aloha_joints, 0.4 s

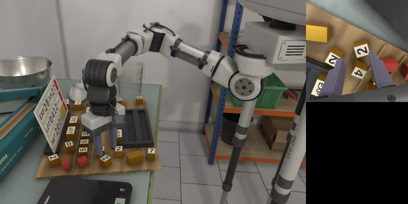R joints 38 106 -89 105 106 -87 117, 705 131 69, -1 0 -100, 77 64 -1, 38. Torso joints 566. Base. Camera 669 707 521, -14 -87 -47, -99 14 3
[0.670, 1.851, -1.547, 1.839, 1.855, -1.521, 2.045, 0.34, 0.566, 0.000, 0.000, 0.000]

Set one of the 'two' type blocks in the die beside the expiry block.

[0.641, 1.838, -1.550, 1.813, 1.850, -1.524, 1.959, 0.34, 0.566, 0.000, 0.000, 0.000]
